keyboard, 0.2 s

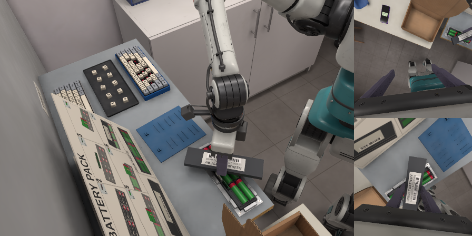R 70 659 391, 0 100 0, 25 -1 97, 52. L 471 393 268, 0 100 0, -85 0 52, 128. Base. Camera 719, -6 77 64, 100 8 0

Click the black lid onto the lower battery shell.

R> d4 f1 s6 e21 x5
